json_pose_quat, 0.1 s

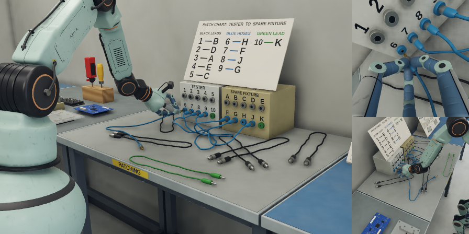R 626 179 55, 82 -12 -56, -57 -23 -79, 7, tips 0 -11 146, 11 3 143, -12 2 144. Base. Camera -370 -846 415, 67 69 -26, 71 -70 -4
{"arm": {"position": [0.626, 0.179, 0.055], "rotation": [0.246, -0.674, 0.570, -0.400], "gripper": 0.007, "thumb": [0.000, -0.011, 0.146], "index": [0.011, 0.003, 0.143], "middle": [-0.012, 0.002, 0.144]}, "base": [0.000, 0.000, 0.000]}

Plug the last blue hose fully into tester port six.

{"arm": {"position": [0.631, 0.177, 0.060], "rotation": [0.249, -0.679, 0.564, -0.398], "gripper": 0.000, "thumb": [0.000, -0.008, 0.144], "index": [-0.003, 0.000, 0.136], "middle": [0.002, 0.000, 0.137]}}
